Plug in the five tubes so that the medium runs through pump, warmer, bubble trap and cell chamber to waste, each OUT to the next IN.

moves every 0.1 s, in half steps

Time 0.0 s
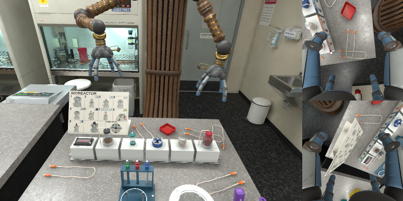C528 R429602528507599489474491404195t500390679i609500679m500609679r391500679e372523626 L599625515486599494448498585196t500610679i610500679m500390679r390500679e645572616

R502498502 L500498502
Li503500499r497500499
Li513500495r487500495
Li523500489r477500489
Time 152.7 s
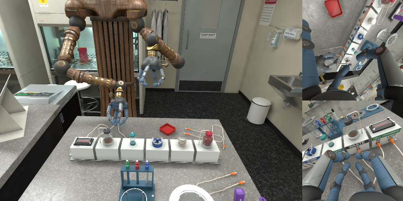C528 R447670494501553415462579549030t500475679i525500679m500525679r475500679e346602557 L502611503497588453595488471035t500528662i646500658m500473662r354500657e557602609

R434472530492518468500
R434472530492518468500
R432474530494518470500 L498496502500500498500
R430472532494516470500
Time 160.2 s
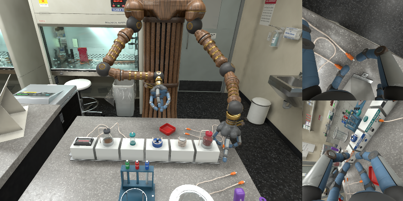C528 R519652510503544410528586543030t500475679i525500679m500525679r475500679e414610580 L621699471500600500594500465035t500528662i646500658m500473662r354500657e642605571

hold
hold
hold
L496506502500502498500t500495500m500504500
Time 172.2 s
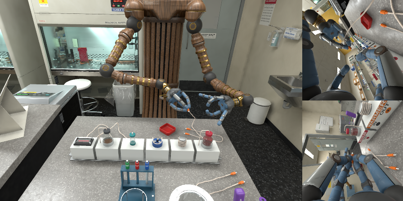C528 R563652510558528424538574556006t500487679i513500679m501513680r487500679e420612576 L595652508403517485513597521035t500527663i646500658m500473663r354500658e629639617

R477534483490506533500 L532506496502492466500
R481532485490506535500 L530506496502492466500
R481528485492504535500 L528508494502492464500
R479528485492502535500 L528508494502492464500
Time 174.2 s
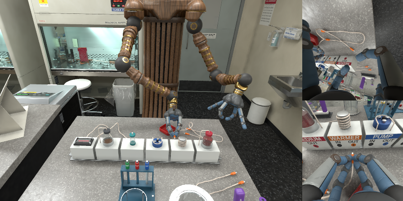C528 R542689485499557418432560542006t500487679i513500679m500513680r487500679e455591548 L624666498462588473581546536035t500527663i646500658m500473663r354500658e641633618

R489528457502500508500
R492520464500500502500
R497512476
R497504488
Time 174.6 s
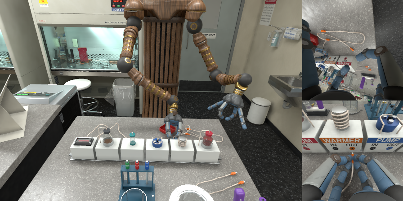C528 R541693478498557418431558542006t500487679i513500679m501513680r487500679e459591548 L623666498462588473581546536035t500527663i646500658m500473663r354500658e641633618

hold
R498496502
hold
hold
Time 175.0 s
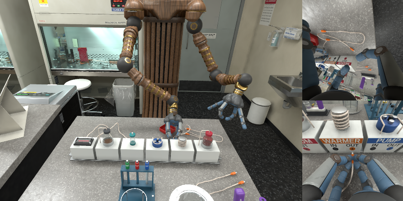C528 R541693478498557418431558542006t500487679i513500679m500513680r487500679e459591548 L623666498462588473581546536035t500527663i646500658m500473663r354500658e641633618

R500498496492500500500
R500498492486502501500
R500498494486502501500
R500498494488500501500
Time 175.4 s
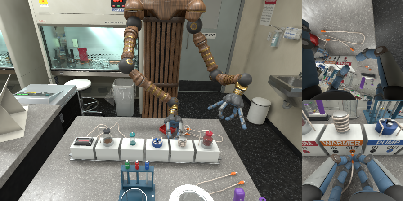C528 R541693476497550414431561538006t500487679i513500679m500513680r487500679e461593549 L624666498462588473581546536035t500527663i646500658m500473663r354500658e641633618

R498498494
R498498492
R497496490
R495496490
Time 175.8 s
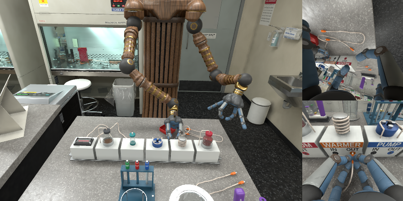C528 R541693474497549413430562537006t500487679i513500679m500513680r487500679e462594549 L623666498462588473581546536035t500527663i646500658m500473663r354500658e641633618

R495496490
hold
hold
R496496502
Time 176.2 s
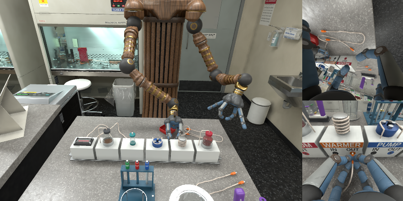C528 R541693474497549413430562537006t500487679i513501679m500513680r487500679e462594549 L624666498462588473581546536035t500527663i646500658m500473663r354500658e641633618

R497496510
R499502512
R500504508
R500500500
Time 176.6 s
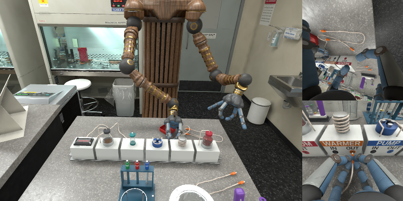C528 R541693475497549413430562537006t500487679i513500679m500513680r487500679e462594549 L623666498462588473581546536035t500527663i646500658m500473663r354500658e641633618

R498498494
R495496490
R495496488
hold
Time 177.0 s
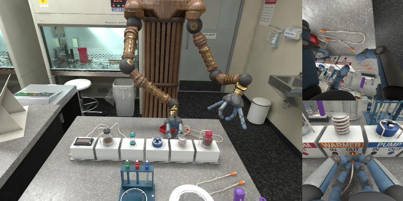C528 R541693474497549413430562537006t500487679i512500679m500513680r487500679e462594549 L623666498462588473581546536035t500527663i646500658m500473663r354500658e641633618

R496496494
hold
hold
R495498488t500520487i471500480m500469478r530500479
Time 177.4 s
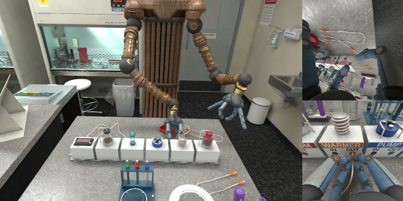C528 R541693473498549413430562537006t500487679i512500679m500513680r487500679e462594549 L624666498462588473581546536035t500527663i646500658m500473663r354500658e641633618

R495496484t500529478i459500466m500457464r542500465
R495494482t500530478i458499465m500456463r543500464
R493494478m500456463r543500464
R492494474t500529478i459499465
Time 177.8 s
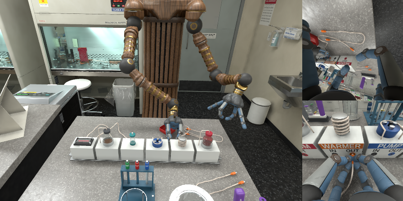C528 R541693472498550413430561537004t500489678i511501678m500513679r487500679e462594549 L623666498462588472581546536035t500527663i646500658m500473663r354500658e641633618

R492494470
R490492467
R490494471
R490494469
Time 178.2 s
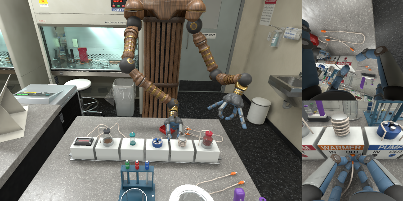C528 R541693471498550413430561537004t500489678i511501678m500513679r487500679e462593549 L624666499462588472581546536035t500527663i646500658m500473663r354500658e642633618

R490494473
R493496484
R496500498
R499500508
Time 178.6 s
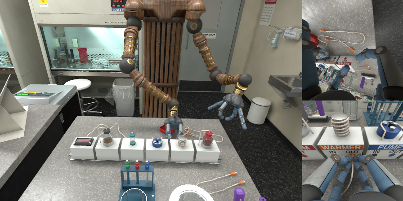C528 R541693471497549413430561537004t500489678i511501678m500512679r488500679e462593549 L624666498462588473581546536035t500527663i646500658m500473663r354500658e642633617

R499500512
R499500512
hold
hold
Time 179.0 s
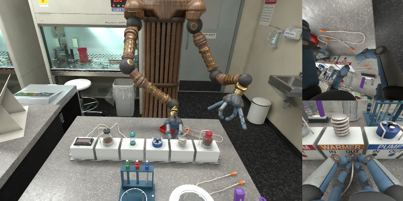C528 R541693472497548412430562536004t500489678i511501678m501512679r488499679e462594549 L624666498462588473581546536035t500527663i646500658m500473663r354500658e641633618

hold
R498498502500500500500
hold
hold
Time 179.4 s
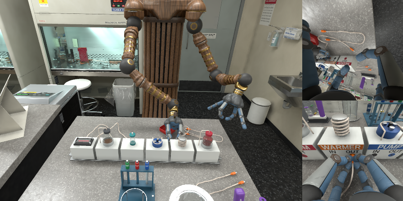C528 R541693472497548412430562536004t500489678i511501678m500512679r488500679e463594549 L623666498462588473581546536035t500527663i646500658m500473663r354500658e641633618

R498498504
R498498502
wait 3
L496498500
R499500508t500524482i464499471m500461469r538500470 L487500489504500494500
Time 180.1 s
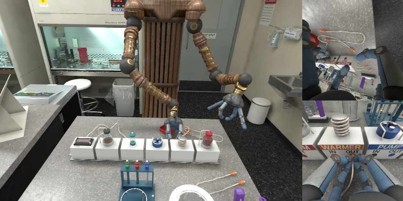C528 R541693472497548413430562536004t500489678i511501678m500512679r488500679e463594549 L623666498462588473581546536035t500527663i646500658m500473663r354500658e641633618

R501500512t500509492i484499487m500481485r518500486 L479502477507502488500
R501500512t500492499i506499498m499505497r495501497 L468504470511504481500
Rt500488501i513500501m499513500r488501500 L466506468515506477500
Rt500487502i514501502m499515501r486502501 L464506466516506473500
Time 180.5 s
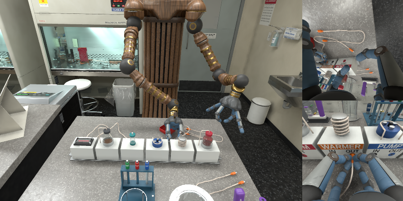C528 R541693472497548413430562537014t500482677i516500676m500515676r484500676e463594549 L618668491473595482587532537035t500527663i646500658m500473663r354500658e645627606

R500494508t500491502r489501503 L464508466516506471500
R499482514t500498500i504500501m500504501r496500501 L462516464516506471500
R498468526500500498500t500501500 L462524462516506473500
R495452542499504490500i499500500r501500500 L457538459513506479500
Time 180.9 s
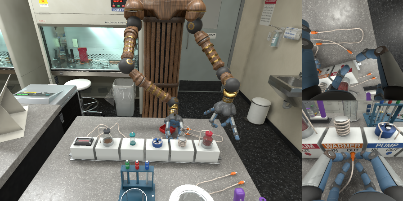C528 R541690476498548413431562536032t500474679i526500679m500526679r474500679e460593549 L611672484493600496593508536035t500527663i646500658m500473663r354500658e643617586

R491440553499508482500i499500500m500499500 L457554459509504485500
R483440551499512476500 L466570468
R479448543498514470500 L477576479e468498474
R476456540498516466500 L488572493
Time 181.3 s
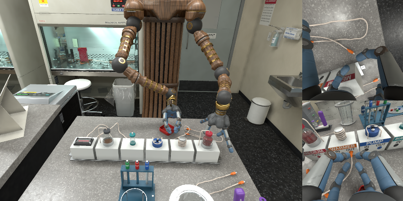C528 R538678486499549413446573541030t500475679i525500679m500525679r475500679e448592550 L604687476500600501594500534035t500527663i646500658m500473663r354500658e635613575

R474460536496516466500 L496560500
R472464534498514466500 L498548504
R472466532498514466500 L498532502
R474466530498516466500 L498514502
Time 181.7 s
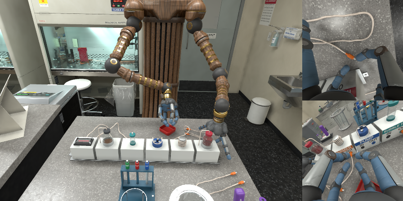C528 R533670494502548412472584546030t500475679i525500679m500525679r475500679e435596556 L603698475500600501594500534035t500527663i646500658m500473663r354500658e632615575

R474468532500516466500
R474466534500514466500
R472464532498514466500
R472464534500514468500
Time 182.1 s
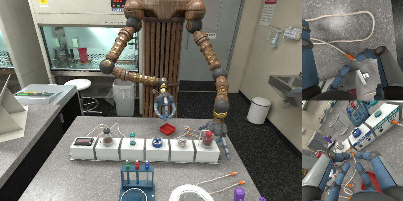C528 R527662501505547412500588547030t500475679i525500679m500525679r475500679e424600564 L603699475500600500594500534035t500527663i646500658m500473663r354500658e632616576

R472464534500514470500
R472464532500512472500
R474468532501510478500
R480474527499506484500 L500498502
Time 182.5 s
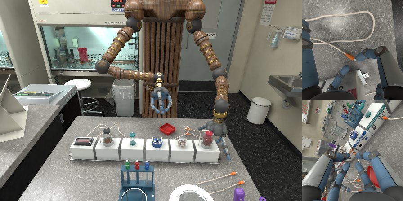C528 R521654508507547412523585548030t500475679i525500679m500525679r475500679e414603572 L603699475499600500594500534035t500527663i646500658m500473663r354500658e632616576

R485480521499504488500
R491488511
R496494504
hold
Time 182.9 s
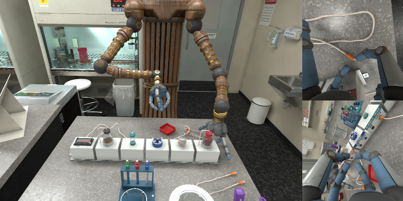C528 R519652510508547412528584547030t500475679i525500679m500525679r475500679e411603575 L604699475500600500594500534035t500527663i646500658m500473663r354500658e632616576

hold
L500506504t500497500m500503500
L500514504500502498500t500495500m500505500
L500518504t500495500m500505500
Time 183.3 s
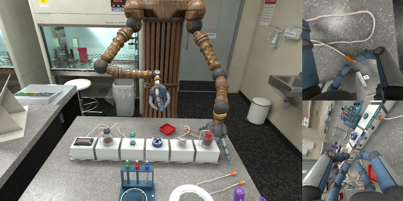C528 R519652510508547412528584547030t500475679i525500679m500525679r475500679e411603575 L604701475500600500594500533028t500524663i646500658m500476663r354500658e631616576

L500514504t500495500m500505500
L500510502t500495500m500505500
L498506502t500495500m500505500
Lt500495500m500505500
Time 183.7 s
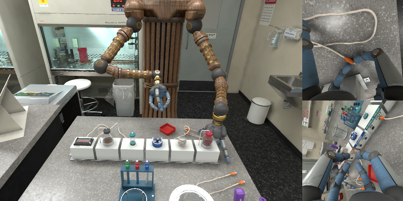C528 R519652510508547412528584547030t500475679i525500679m500525679r475500679e411603575 L604704475500600500594500533018t500518663i646500658m500481663r354500658e631616575

Lt500495500m500505500
L500498502t500495500m500506500
Lt500495500m500506499
Lt500499499m500503498
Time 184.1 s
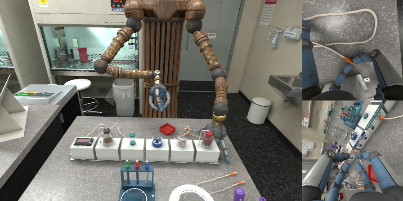C528 R519652510508547412528584547030t500475679i525500679m500525679r475500679e411603575 L604704476500600500594500533008t500513664i646500658m500486664r354500658e631616575

Lt500496496i495500504m500508494r503500502
Lt500493493i492500506m500512490r507500506
L498496504t500491492i492500506m500513489r508500506
L499482516t500491493i492500506m500513490r508500506
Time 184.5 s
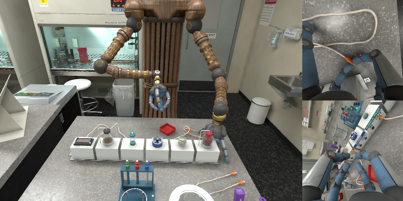C528 R519652510508547412528584547030t500475679i525500679m500525679r475500679e411603575 L604703476500600500594500533006t500513662i638500664m500487662r361500664e631617576

L500468530t500491494i492500506r508500506
L501450544i492500505r508500505
L499438556i492500505r508500505e529514540
L496432560500502506500t500492494i492500505m499513491r508500505e529514544
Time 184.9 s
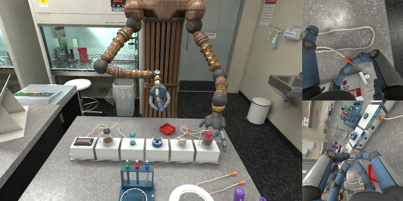C528 R519652510508547412528584547030t500475679i525500679m500525679r475500679e411603575 L604694484500600499594500533006t500512662i630500669m500487662r370500669e636621585

L492432557501502514500i492500505r508500505e523516545
L489444547501504524500i491500505r509500505
L490454537500504532500i491500504r508500504
L490460529498504536500
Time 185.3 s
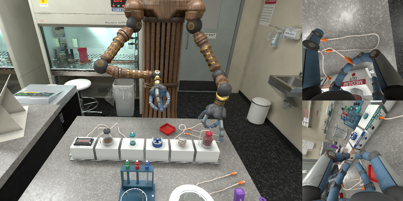C528 R519652510508547412528584547030t500475679i525500679m500525679r475500679e411603575 L601680495481598498593519531006t500512662i618500676m500487662r381500675e640625596

L488464525498504536500i496500502r505500502
L485468523498504536500
L485472521496504536500
R498500502 L487472517496504536500
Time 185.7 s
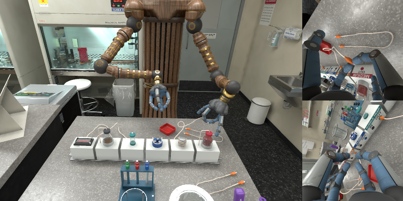C528 R519652510508547412528584547030t500475679i525500679m500525679r475500679e411603575 L597674499458591496587541527006t500512662i616500677m500487662r384500677e639630604

L485472515496504536500
L483474515496504536500
L481476515496504536500
L483476513494502534500e493508512
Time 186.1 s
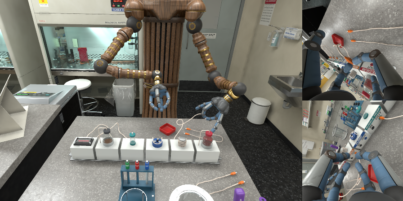C528 R519652510508547412528584547030t500475679i525500679m500525679r475500679e411603575 L593667502432573495571567523006t500512662i616500677m500487662r384500677e636633609

L481478511494502534500
L479478511494502536500
L477478511494502536500
L477480509494502534500
